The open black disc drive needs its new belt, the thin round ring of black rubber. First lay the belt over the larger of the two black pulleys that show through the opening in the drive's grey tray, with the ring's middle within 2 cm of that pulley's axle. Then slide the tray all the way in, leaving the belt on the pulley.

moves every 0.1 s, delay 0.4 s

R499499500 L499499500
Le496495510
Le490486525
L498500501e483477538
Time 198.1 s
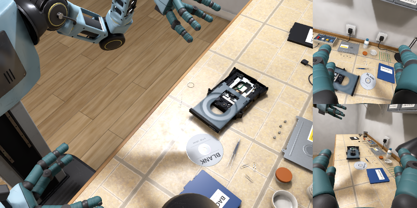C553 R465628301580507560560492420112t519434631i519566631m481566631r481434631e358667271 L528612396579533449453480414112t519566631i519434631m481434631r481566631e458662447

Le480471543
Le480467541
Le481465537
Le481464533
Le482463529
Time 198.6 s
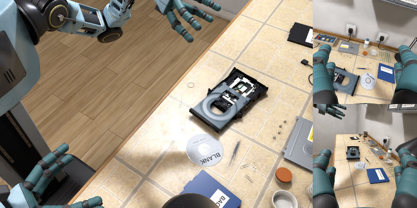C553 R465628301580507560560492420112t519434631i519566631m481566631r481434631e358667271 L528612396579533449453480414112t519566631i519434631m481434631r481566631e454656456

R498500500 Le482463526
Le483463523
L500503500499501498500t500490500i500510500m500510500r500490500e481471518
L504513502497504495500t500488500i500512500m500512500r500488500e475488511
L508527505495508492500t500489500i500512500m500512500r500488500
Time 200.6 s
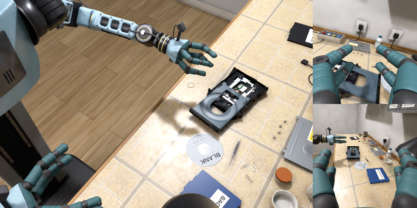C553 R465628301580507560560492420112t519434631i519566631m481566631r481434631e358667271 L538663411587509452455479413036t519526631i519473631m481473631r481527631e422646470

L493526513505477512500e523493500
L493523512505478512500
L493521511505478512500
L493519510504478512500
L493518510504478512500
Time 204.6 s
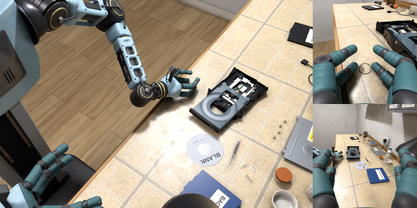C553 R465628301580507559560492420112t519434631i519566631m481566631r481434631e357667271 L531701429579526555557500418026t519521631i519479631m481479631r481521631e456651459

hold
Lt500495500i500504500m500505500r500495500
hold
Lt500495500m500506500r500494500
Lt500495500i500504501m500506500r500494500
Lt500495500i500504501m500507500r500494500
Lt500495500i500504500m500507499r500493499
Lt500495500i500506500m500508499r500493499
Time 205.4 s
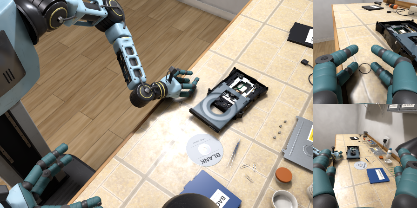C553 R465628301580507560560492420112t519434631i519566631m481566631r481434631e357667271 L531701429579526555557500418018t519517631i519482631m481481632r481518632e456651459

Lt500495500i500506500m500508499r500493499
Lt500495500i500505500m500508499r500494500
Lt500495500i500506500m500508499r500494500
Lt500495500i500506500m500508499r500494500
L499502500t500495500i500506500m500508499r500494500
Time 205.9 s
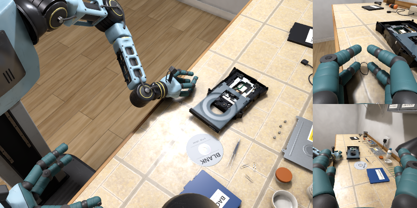C553 R465628301580507560560492420112t519434631i519566631m481566631r481434631e357667271 L531701429579526555557500418005t519510631i519489631m481485632r481511631e456651459

Lt500494499i500507499m500509498r500493499
Lt500495499i500508499m500509498
Lm500510498
Lt500494497i500509496m500510496r500493497
Lt500490495i500514493m500515493r500487494
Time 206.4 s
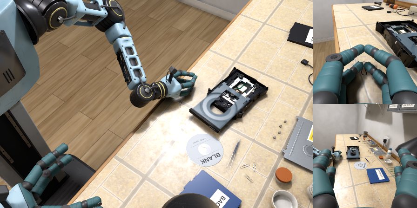C553 R465628301580507560560492420112t519434631i519566631m481566631r481434631e357667271 L531701429579526555557500418000t519505632i519492633m481490633r481505632e456651459

L500502501t500488494i500517491m500517491r500485492
L500499500
L500494501498501503500m500517492
L501487501496501506500r500486493
L504477500493503510500
L507470498491505513500
L509468495491508515500
L510471492491509515500
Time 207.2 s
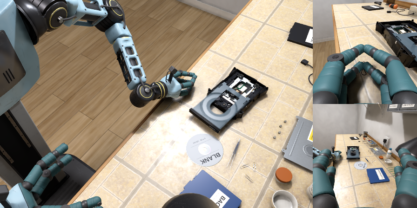C553 R465628301580507559560492420112t519434631i519566631m481566631r481434631e357667271 L531700429579527555557500418000t519504632i519493633m481492633r481503632e457649460

L508480491494508511500
hold
L501495496498502503500
hold
hold
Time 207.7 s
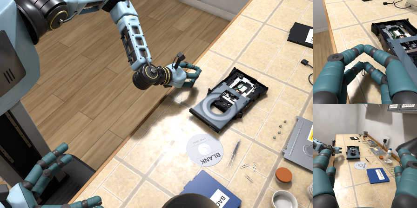C553 R465628301580507560560492420112t519434631i519566631m481566631r481434631e357667271 L535690428577547544550500413000t519504632i519493633m481492633r481503632e464628466

hold
hold
hold
hold
hold
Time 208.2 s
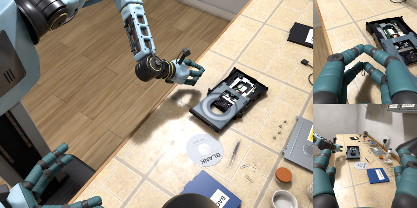C553 R465628301580507560560492420112t519434631i519566631m481566631r481434631e357667271 L535689427576551540547500412000t519504632i519493633m481492633r481503632e466624465

L498499500
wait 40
L508493489499500502500
L517488476498499505500
L527486461497499507500e504550479
L531488451496500507500e516546466
L533494447497501505500e528532458
L532498447e532518456
L527502456e529510460
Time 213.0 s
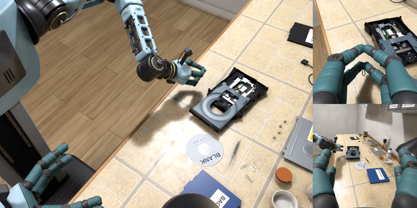C553 R465628301580507560560492420112t519434631i519566631m481566631r481434631e357667271 L539687423574553541548500412000t519504632i519493633m481492633r481503632e465633463

L521503465e522506467
L512503479
hold
L501500496
hold
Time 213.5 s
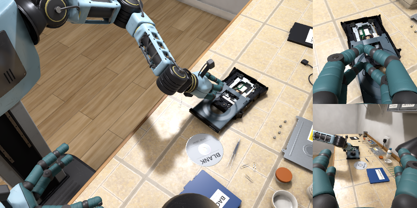C553 R465628300580507559560492420112t519434631i519566631m481566631r481434631e357667271 L551686404571559539548501412000t519504632i519493633m481492633r481503632e476642448

hold
hold
hold
L503502502502500495500
L506506504505500491500
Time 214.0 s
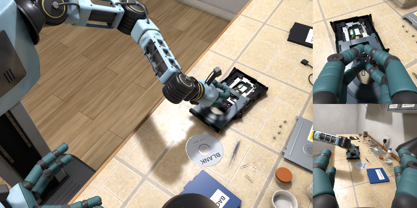C553 R465628301580507560560492420112t519434631i519566631m481566631r481434631e357667271 L554687400571559539548500412000t519504632i519493633m481492633r481503632e477643445

L510511505507500487500
L511515505508500484500
L509518504508500484500
L506519503507501485500
L502515502505501490500
L500510501
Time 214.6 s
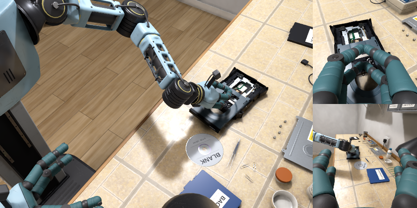C553 R465628301580507560560492420112t519434631i519566631m481566631r481434631e357667271 L557690402577548542548500412000t519504632i519493633m481492633r481503632e477646443

hold
L499502500
hold
hold
hold
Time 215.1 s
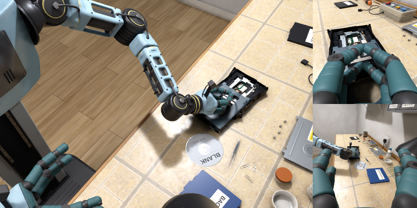C553 R465628301580507560560492420112t519434631i519566631m481566631r481434631e357667271 L559695403583534545548500412000t519504632i519493633m481492633r481503632e476650440

L499500500t500493496i500512494m500512494r500491495
L499501500t500504498i500500497m500501497r500503498
Lt500513499i500490498m500492498r500514499
L499500500t500513500i500488499m500490499r500515500
Lr500515501
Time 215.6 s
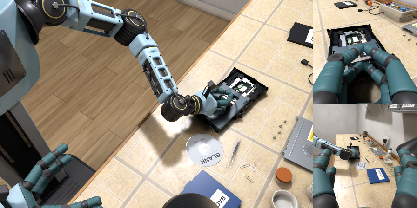C553 R465628301580507560560492420112t519434631i519566631m481566631r481434631e357667271 L559695403583534545547500412000t519504632i519493633m481492633r481503632e476650440

Li500494500m500491500r500511500
L499500501t500502500m500493501r500509500
Lm500494500r500508500
hold
hold
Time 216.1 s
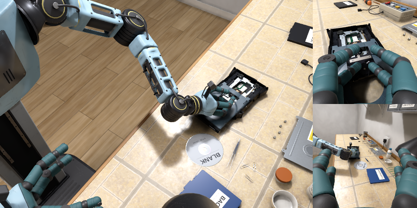C553 R465628301580507560560492420112t519434631i519566631m481566631r481434631e357667271 L559695403583534545547500412019t519518632i519482631m481484631r481516631e476650440

Lm500497501r500506502
L500501500
hold
L500500500r500507503
hold
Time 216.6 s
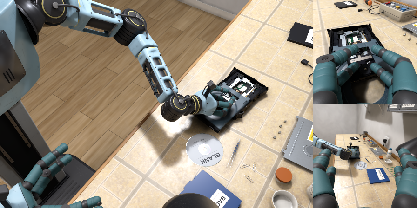C553 R465628301580507560560492420112t519434631i519566631m481566631r481434631e357667271 L559695403583534545547500412021t519519631i519481631m481481630r481518630e476650440

Lm500498501
hold
Lm500499501
hold
hold
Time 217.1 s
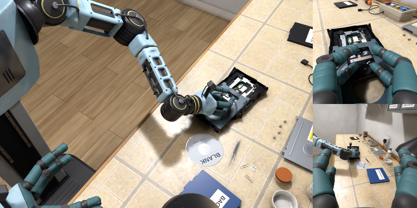C553 R465628301580507560560492420112t519434631i519566631m481566631r481434631e357667271 L559695403583534544547500412021t519519631i519481631m481480631r481518631e476650440

hold
Lm500500501
Lm500500501
Lm500501500
hold
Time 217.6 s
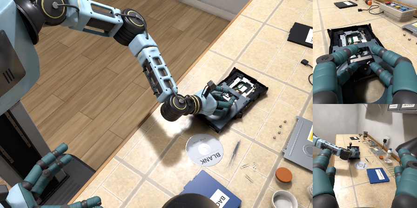C553 R465628301580507560560492420112t519434631i519566631m481566631r481434631e357667271 L558695403583534545547500412021t519519631i519481631m481480632r481519631e476650440

L500498500500500501500m500500499
L500494500499500502500m500500499
L499487498497500505500
L495478493494500509500
L487474484492500513500r500503501
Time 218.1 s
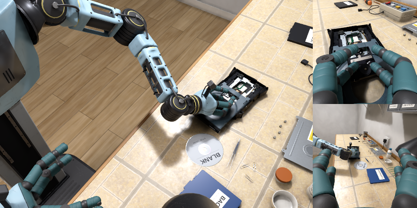C553 R465628301580507560560492420112t519434631i519566631m481566631r481434631e357667271 L558695403583535545547500412021t519519631i519481631m481481632r481519631e476650440

L474480470492500515500m500501500r500496499e508492495
L463488458492499515500e511496485
L456496449493499515500r500495499e514497477
L455501448493500514500r500497499e516495473
L458509452494500513500e514497472
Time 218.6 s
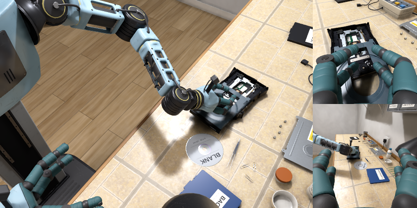C553 R465628301580507559560492420112t519434631i519566631m481566631r481434631e357667271 L556689398578548541547499412021t519519631i519481631m481481631r481524633e477646442

L467515463495500511500e509501476
L481522479e504504483
L494522494498500504500
L504516505498500502500
L509508510
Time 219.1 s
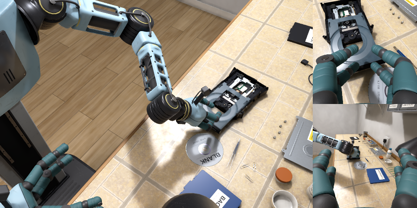C553 R465628300580507560560492420112t519434631i519566631m481566631r481434631e357667271 L540691379567564536548500412021t519519631i519481631m481482631r481519631e483645433

L510502511
L510500511
L509500510
L509500510m500499500
L510499510
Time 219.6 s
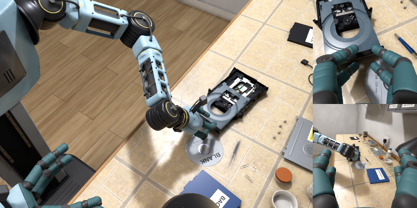C553 R465628301580507560560492420112t519434631i519566631m481566631r481434631e357667271 L540697379565568535548499412021t519519631i519481631m481482631r481519631e483645432

L510499511
L510499510
L509499510
L509499510
L509499510
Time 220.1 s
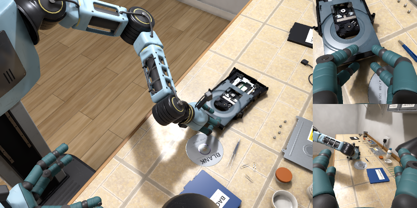C553 R465628301580507560560492420112t519434631i519566631m481566631r481434631e357667271 L544697383565568535548499412021t519519631i519481631m481482631r481519631e483644435

L509499510
L509499510
L509499510
L509499510
L509499510
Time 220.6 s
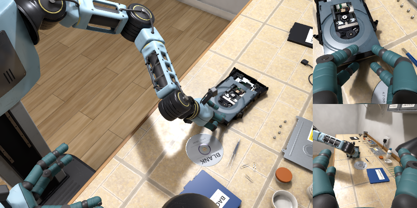C553 R465628301580507560560492420112t519434631i519566631m481566631r481434631e357667271 L548697387565568535548499412021t519519631i519481631m481481631r481519631e482642437

L509499510
L509499510
L509499510
L508499509
L506499508m500499501
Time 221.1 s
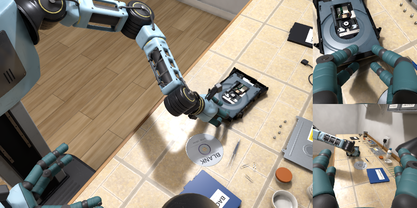C553 R465628301580507560560492420112t519434631i519566631m481566631r481434631e357667271 L552697391565568535548499412021t519519631i519481631m481481631r481519631e482641438

L504499505
hold
hold
hold
hold
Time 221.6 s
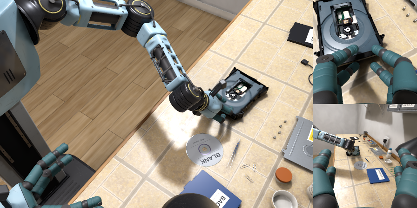C553 R465628301580507560560492420112t519434631i519566631m481566631r481434631e357667271 L555697394565568535548499412021t519519631i519481631m481482631r481519631e482640439

L488491491501500500500t500509500i500491500m500489500r500509500
L478482482t500521500i500479500m500473499r500521500
L470469475i500480500m500476499
L469458475501500500500m500486499
L472451478501500499500
L476449483e508487495
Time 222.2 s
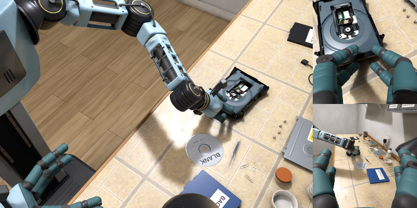C553 R465628301580507560560492420112t519434631i519566631m481566631r481434631e357667271 L555696394565568535548499412024t519520632i519480631m481480631r481520631e482640439

L481455488m500501500e510481495
L486464492r500501500e509481496
L491477495e507486496
L495487497
hold
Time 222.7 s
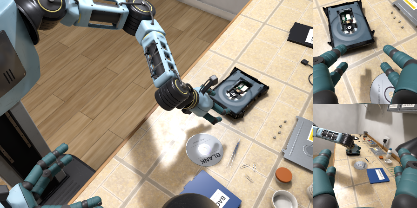C553 R465628301580507560560492420112t519434631i519566631m481566631r481434631e357667271 L544679384565567535547500412062t519539631i519461631m481459631r481539631e485636438

L498498500
hold
hold
hold
hold
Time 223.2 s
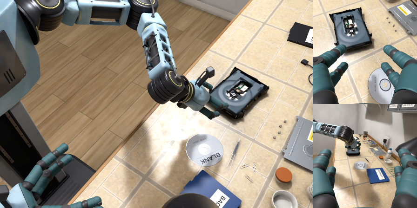C553 R465628301580507560560492420112t519434631i519566631m481566631r481434631e357667271 L541672383565567535548500412063t519540631i519461631m481460631r481540631e486633437

hold
hold
hold
hold
hold
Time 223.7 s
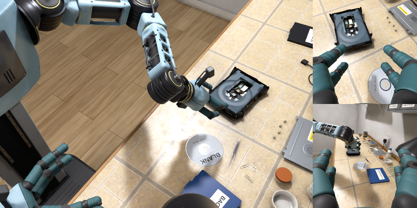C553 R465628301580507560560492420112t519434631i519566631m481566631r481434631e357667271 L541672383565567536548500412063t519540631i519461631m481460631r481540631e486633437

hold
hold
